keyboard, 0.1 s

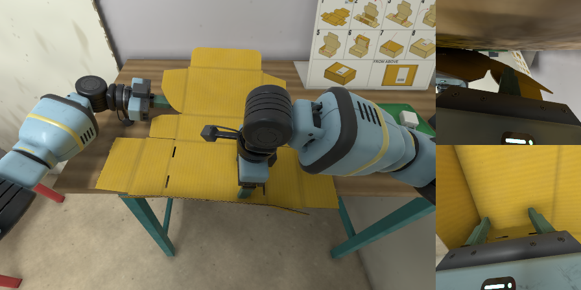R 56 411 255, -8 99 14, 2 -14 99, 82. L -116 373 468, 96 24 13, -8 -21 97, 0. Base. Head 0 50. Camera 1251, 0 77 64, 100 0 0

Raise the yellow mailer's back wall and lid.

R> f1 k2 L> d4 s1
